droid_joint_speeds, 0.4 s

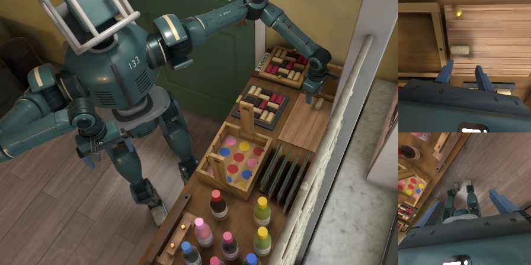R joints 115 39 -86 119 -63 97 -97, 333 -115 352, 0 0 -100, 0 -100 0, 110. L joints 96 99 -119 79 92 -67 3, 268 659 66, -1 3 -100, 39 -92 -3, 51. Torso joints 489. Base. Camera 968 6 1221, -55 13 -82, 42 90 -13

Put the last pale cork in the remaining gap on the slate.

[0.00, 0.00, 0.00, 0.00, 0.00, 0.00, 0.00, 0.00, -0.08, -0.30, -0.12, -0.52, 0.37, 0.07, 0.19, 0.54, 0.000, 0.000, 0.000, 0.000]
